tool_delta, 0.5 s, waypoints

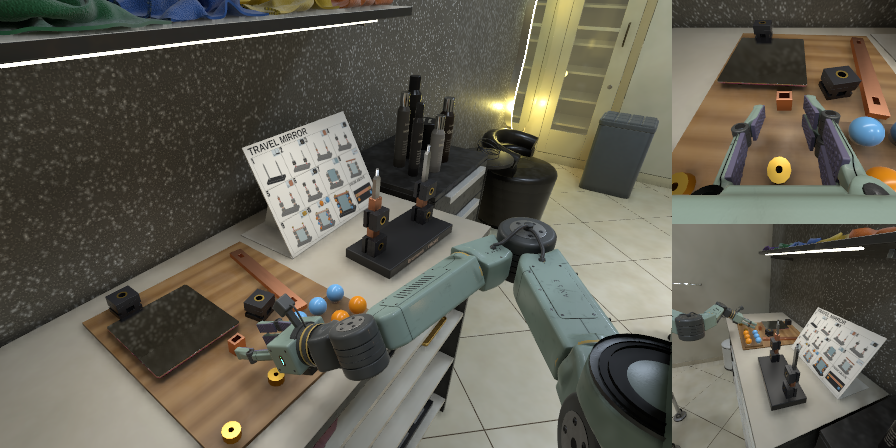R -134 563 549, -70 50 51, 59 1 81, 48. Base. Camera 625, 1 50 87, 100 -1 0

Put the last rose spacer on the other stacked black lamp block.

R502501543501501499500 B500500500
